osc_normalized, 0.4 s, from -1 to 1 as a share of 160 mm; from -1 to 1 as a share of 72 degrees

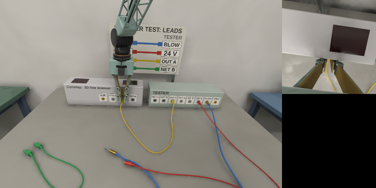R 478 -788 69, 0 0 -100, -100 0 0, 12. Camera 411 -67 507, -5 -87 -49, -100 3 5

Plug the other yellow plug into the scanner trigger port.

[-0.001, -0.001, 0.000, 0.000, 0.000, 0.000, 0.66]
